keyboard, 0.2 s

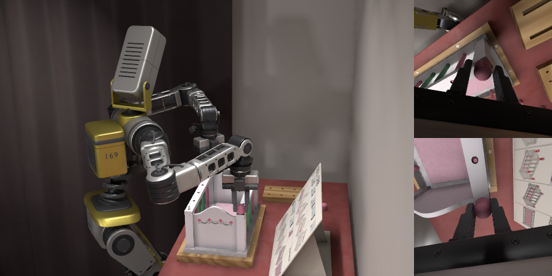R 82 758 1521, 0 100 0, 99 0 -14, 26. L -14 758 1879, 0 100 0, 84 0 55, 36. Base. Camera 951, -1 32 95, 100 3 0

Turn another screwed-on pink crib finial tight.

R> e20 z10 L> d1 q19 z5
